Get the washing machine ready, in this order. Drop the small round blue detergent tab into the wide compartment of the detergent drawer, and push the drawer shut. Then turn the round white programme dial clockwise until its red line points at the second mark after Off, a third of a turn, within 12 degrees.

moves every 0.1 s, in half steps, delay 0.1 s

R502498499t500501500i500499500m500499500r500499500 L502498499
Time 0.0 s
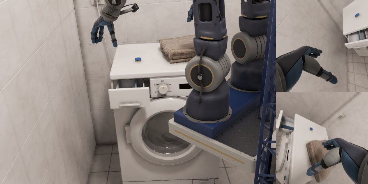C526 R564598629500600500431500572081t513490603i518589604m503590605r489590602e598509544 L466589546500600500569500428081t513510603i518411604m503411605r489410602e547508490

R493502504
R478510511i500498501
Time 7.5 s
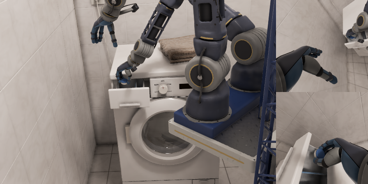C526 R474664613498599511411493544030t513520604i518562605m503563605r490557602e547552592 L466589546500600500569500428081t513510603i518411604m503411605r489410602e547508490

R502558506
R504552507
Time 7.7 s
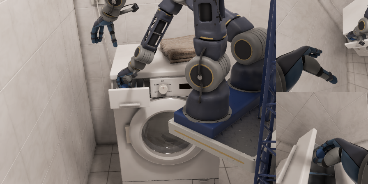C526 R474671613498599511411493544030t513520604i518562605m503563605r490557602e546558596 L466589546500600500569500428081t513510603i518411604m503411605r489410602e547508490

R501542507
R501534504t501509498i499494499m500497499
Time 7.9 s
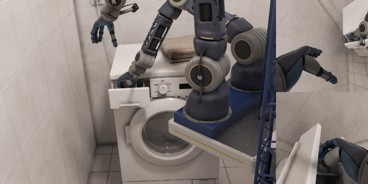C526 R474677614498599511411493544030t513520604i518562605m503562605r490557602e545563598 L466589546500600500569500428081t513510603i518411604m503411605r489410602e547508490

R501518502t500503500i500498500m500499500e502522512
Rt500499500i500501500m500501500r500501500e504510507
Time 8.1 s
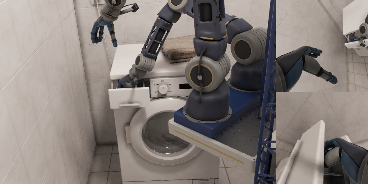C526 R474680615498599511411493544030t513520604i518562605m503562605r490557602e544567600 L466589546500600500569500428081t513510603i518411604m503411605r489410602e547508490

Rt500497500i500503500m500503500r500504500
Rt500497500i500504500m500504500
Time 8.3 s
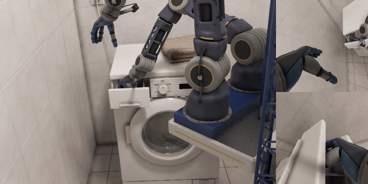C526 R473680615498599511411493544032t513519604i518563605m503563605r490558602e545568601 L466589546500600500569500428081t513510603i518411604m503411605r489410602e547508490

Rr500504500
Rt500496500i500501500m500501500r500506500
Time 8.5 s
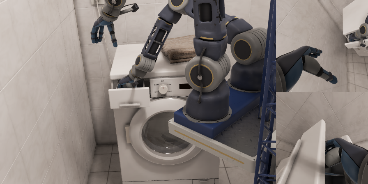C526 R474680615498599511411493544036t513517604i518565605m503566605r490561602e545568601 L466589546500600500569500428081t513510603i518411604m503411605r489410602e547508490

hold
Rt500497500r500504500
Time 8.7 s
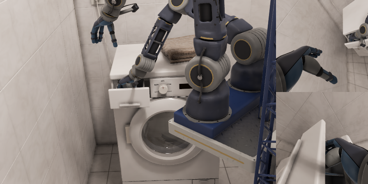C526 R474680615498599511411493544039t513515604i518566605m503566605r490564602e545568601 L466589546500600500569500428081t513510603i518411604m503411605r489410602e547508490

hold
hold
R502480496
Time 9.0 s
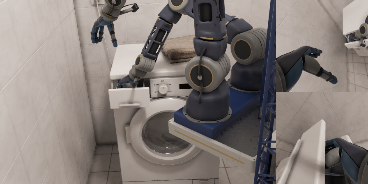C526 R474680615498599511411493544040t513513604i518566605m503566605r490566602e545568601 L466589546500600500569500428081t513510603i518411604m503411605r489410602e547508490

R502458493
R501436489
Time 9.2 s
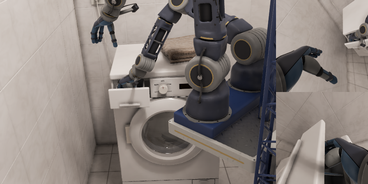C526 R474679615498599511411493544040t513513604i518566605m503566605r490566602e545567600 L466589546500600500569500428081t513510603i518411604m503411605r489410602e547508490

R500422484
R501414473506500501500
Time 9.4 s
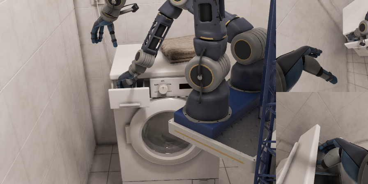C526 R474672614497599511411493544040t513513604i518566605m503566605r490566602e546561598 L466589546500600500569500428081t513510603i518411604m503411605r489410602e547508490

R506420459513502500500e504428445
R510452446523502499500
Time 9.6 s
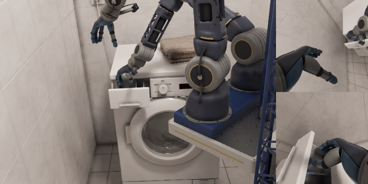C526 R474663611497599513411492544040t513513604i518566605m503566605r490566602e547552592 L466589546500600500569500428081t513510603i518411604m503411605r489410602e547508490

R514486435533502499500
R516506430536502499500
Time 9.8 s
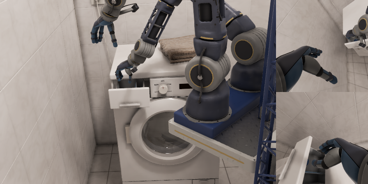C526 R475657606497598521411488544040t513513604i518566605m503566605r490566602e546547587 L466589546500600500569500428081t513510603i518411604m503411605r489410602e547508490

R515514433537502501500
R516528440537502501500
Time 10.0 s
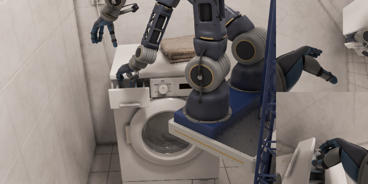C526 R476657598498594534411483543040t513513604i518566605m503566605r490566602e541547581 L466589546500600500569500428081t513510603i518411604m503411605r489410602e547508490

R518542449536502499500
R519558464536502499500e430580464
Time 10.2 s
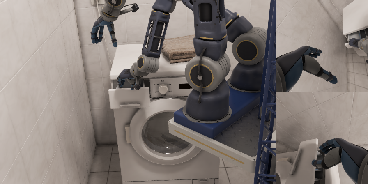C526 R478660592497588547412476540040t513513604i518566605m503566605r490566602e534550575 L466589546500600500569500428081t513510603i518411604m503411605r489410602e547508490

R519572476537502501500e431600469
R520574486534502501500
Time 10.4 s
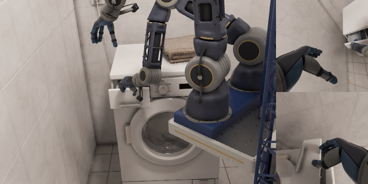C526 R480666588498581558412471537040t513513604i518566605m503566605r490566602e527558571 L466589546500600500569500428081t513510603i518411604m503411605r489410602e547508490

R520568496528502500500
R513542515518502500500
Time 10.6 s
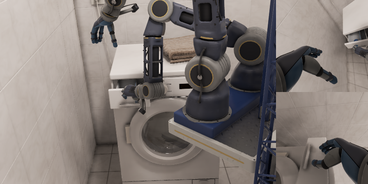C526 R482675587498573568412466534040t513513604i518566605m503566605r490566602e520570568 L466590546500600500569500428081t513510603i518411604m503411605r489410602e547508490

R507518531508500501500
R504504540503500500500
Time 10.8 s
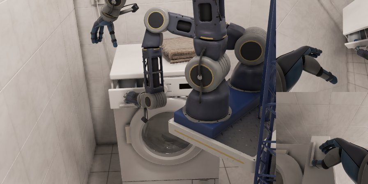C526 R483680589499568574412464532040t513513604i518566605m503566605r490566602e517578566 L466589546500600500569500428081t513510603i518411604m503411605r489410602e547508490

R502500547
R503498557
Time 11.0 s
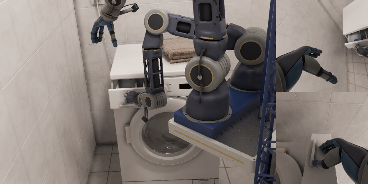C526 R484681593499567575412463531040t513513604i518566605m503566605r490566602e517579568 L466589546500600500569500428081t513510603i518411604m503411605r489410602e547508490

R503498567
R503498570r499502500
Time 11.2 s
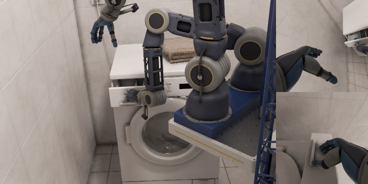C526 R484681599499567575412463531040t513513604i518566605m503566605r490565602e518578570 L466589546500600500569500428081t513510603i518411604m503411605r489410602e547508490

R503498564e520502540
R505498550e517502533
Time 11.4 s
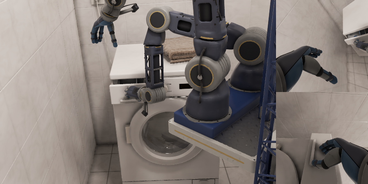C526 R484681607499567575412463531040t513513604i518566605m503566605r490565602e520578574 L466589546500600500569500428081t513510603i518411604m503411605r489410602e547508490

R503498536
R502498527r499502501
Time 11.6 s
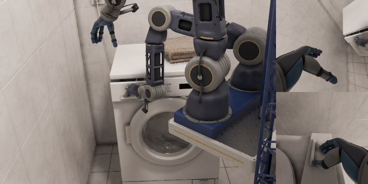C526 R484681613499567575412463531041t513513604i518566605m503566605r490566602e522578578 L466589546500600500569500428081t513510603i518411604m503411605r489410602e547508490

R502498524
hold
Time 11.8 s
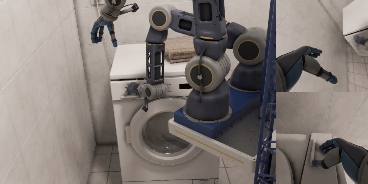C526 R484681616499567575412463531041t513513604i518566605m503566605r490566602e523578579 L466589546500600500569500428081t513510603i518411604m503411605r489410602e547508490

hold
R502498499
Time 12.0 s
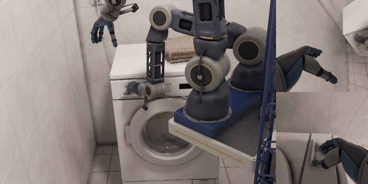C526 R484681618499567575412463531041t513513604i518566605m503566605r489567603e523578580 L466589546500600500569500428081t513510603i518411604m503411605r489410602e547508490

Rr501499499
R503498497t500498500i500501500m500501500r501500499
R510498484506500501500
R519498469513500500500t500496500i500503500m500503500r500503500
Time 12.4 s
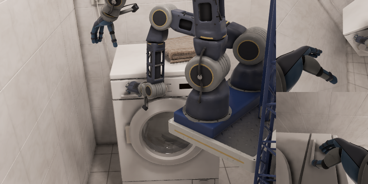C526 R484681617499567574412463532041t513513604i518566605m503566605r490567602e523578580 L466589546500600500569500428081t513510603i518411604m503411605r489410602e547508490

R534500459521502501500
R550502460530502502500t500497500i500504500m500504500r500503500
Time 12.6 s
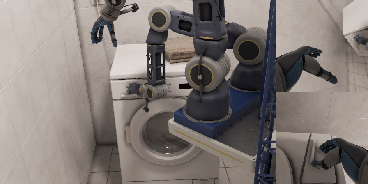C526 R486681614499563577412462530043t513511604i518567605m503567605r490568602e522579578 L466589546500600500569500428081t513510603i518411604m503411605r489410602e547508490

R560502472534502501500t500498500r500502500
R564500487536502499500t500497500i500503500m500503500r500503500
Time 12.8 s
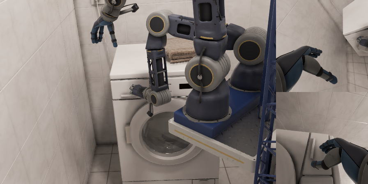C526 R492681610499555584413459526047t513509604i518569605m503569605r490570602e519584574 L466589546500600500569500428081t513510603i518411604m503411605r489410602e547508490

R565500494536502499500e479562465
R564502497537502501500t500497500i500503500m500503500r500503500e474570446
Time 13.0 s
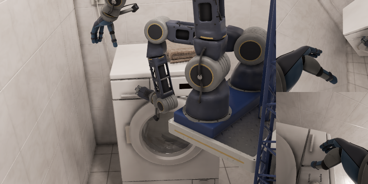C526 R499681609500543590413456521050t513508604i518571605m503571605r490571602e517590571 L466589546500600500569500428081t513510603i518411604m503411605r489410602e547508490

R566502495537502501500e477578434
R564502499537504501500t500497500i500503500m500503500r500503500e484580436
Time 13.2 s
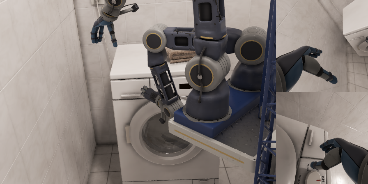C526 R506680609500530595413453515053t513507604i518572605m503572605r490573602e514597565 L466589546500600500569500428081t513510603i518411604m503411605r489410602e547508490

R560502510536504499500r500502500e493578447
R552502522531502500500t500499500i499500500m500500501r500501500e500576456
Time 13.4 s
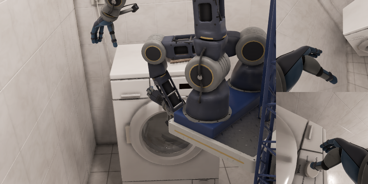C526 R513680609501517599413451509056t513506604i518574605m503574605r490574602e512606558 L466589546500600500569500428081t513510603i518411604m503411605r489410602e547508490

R532502533521502501500m500499500r500499500e503556469
R513502538510502500500t500502500i500499500m500499500r500498500e504536479
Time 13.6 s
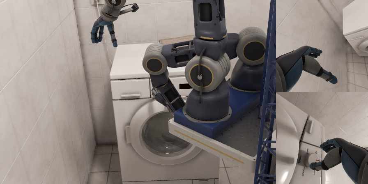C526 R519680611502505600413450504058t513504604i518574605m503575605r490575602e512615553 L466589546500600500569500428081t513510603i518411604m503411605r489410602e547508490

R505500537t500507500i500496500m500499500e502520483
R502500527t500501500i500499500e500514482
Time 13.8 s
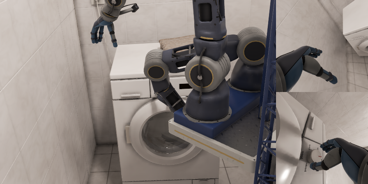C526 R520681616502500600413450502057t513505604i517574605m503574605r490574602e512619551 L466589546500600500569500428081t513510603i518411604m503411605r489410602e547508490

R501498514t500501500i500499500m500498500r500499500e501510489
R501498504t500498500
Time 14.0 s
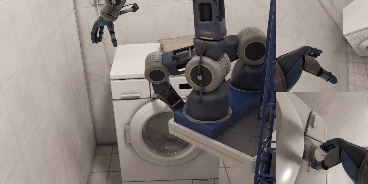C526 R520681619502500600413450502052t513508604i518572605m503574605r490573602e512620549 L466589546500600500569500428081t513510603i518411604m503411605r489410602e547508490

Rm500499500
Rt500506500i500494500m500494500r500494500
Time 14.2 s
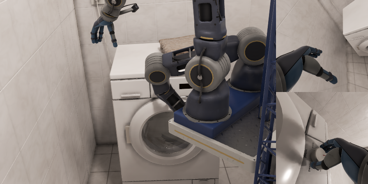C526 R520681620502500600413450502053t513507604i517572605m503572605r490573602e512621548 L466589546500600500569500428081t513510603i518411604m503411605r489410602e547508490

Rt500512500i500488500m500488500r500488500
R502498499501500502500t500512500i500488500m500488500r500488500
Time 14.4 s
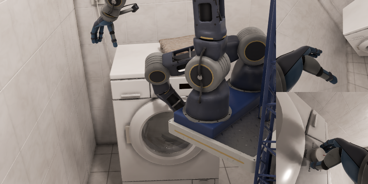C526 R520681620503500600413450502052t513507604i518571605m503571605r490572602e512620548 L466589546500600500569500428081t513510603i518411604m503411605r489410602e547508490

Rt500505500i500497500m500499500r500495500
Rt501514498i500495499m500499499
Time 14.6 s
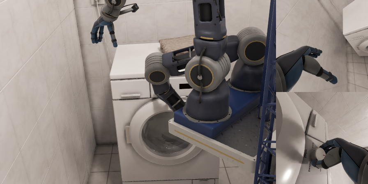C526 R520681620502500600413450502040t513512605i518565606m503565606r490563602e512621549 L466589546500600500569500428081t513510603i518411604m503411605r489410602e547508490

Rt502524494i500490498m500496498
Rt502525494i499488498m500494498
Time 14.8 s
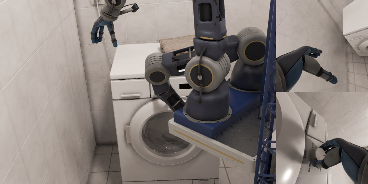C526 R520681620503500600413450502041t513513605i518565605m503566606r490562602e513621549 L466589546500600500569500428081t513510603i518411604m503411605r489410602e547508490

Rt501526493i499484497m500490498r500497500
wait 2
Rm501491498
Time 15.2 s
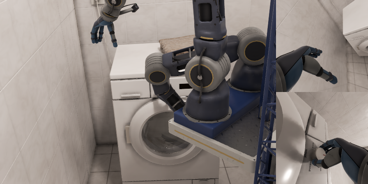C526 R520681620503500600413450502038t513515605i518565605m503565605r490560602e513621549 L466589546500600500569500428081t513510603i518411604m503411605r489410602e547508490

R502498499500500503500
R500498500501500520500e501514486
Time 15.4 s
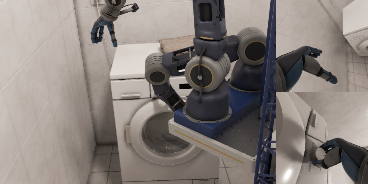C526 R520681620503500600414450502038t513515605i518565605m503565605r490560602e513621549 L466589546500600500569500428081t513510603i518411604m503411605r489410602e547508490

R500498500500500538500e504532471
R500496500502500553500e508540462
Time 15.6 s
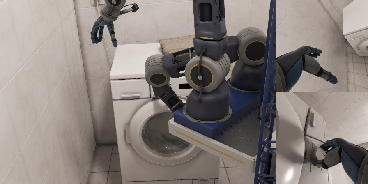C526 R520681620503500600419441502038t512514605i518564605m503565605r490560602e513622547 L466589546500600500569500428081t513510603i518411604m503411605r489410602e547508490

R499496498502500563500e511544460
R499496498503500570500e511536476
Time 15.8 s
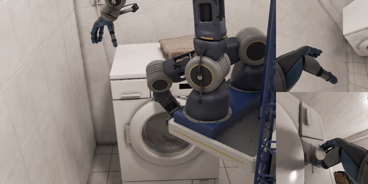C526 R520681620503500600434425502038t513514605i518564605m503565605r490560602e514627543 L466589546500600500569500428081t513510603i518411604m503411605r489410602e547508490

R500496500502500576500e510528484
R502496499502500581500
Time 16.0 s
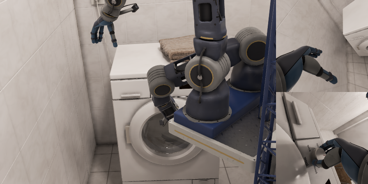C526 R520680620503500600457410501038t512514605i518564605m503565605r490560602e515631540 L466589546500600500569500428081t513510603i518411604m503411605r489410602e547508490

R502496499501500584500e501500517
R502496499501500584500
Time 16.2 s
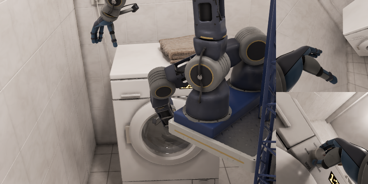C526 R520680620502500600487401500038t512514605i518564605m503565605r490560602e516633540 L466589546500600500569500428081t513510603i518411604m503411605r489410602e547508490

R502496499503500583500
R503496500502502581500
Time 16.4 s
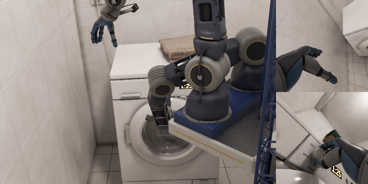C526 R520680620502500600519402500038t512514605i518564605m503565605r490560602e515632543 L466589546500600500569500428081t513510603i518411604m503411605r489410602e547508490

R504496499502500578500
R504496499503500573500
